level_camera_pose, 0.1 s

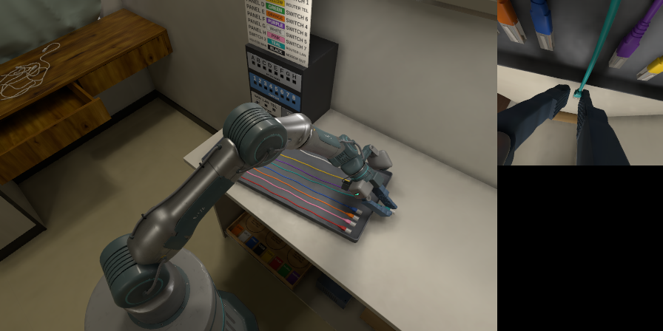R 363 886 531, 63 67 -40, 58 -7 81, 19. Base. Camera 1681, -7 77 64, 100 9 0
R591721383563567460558493581019 B500500500

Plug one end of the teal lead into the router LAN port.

R590723383553577463559499581019
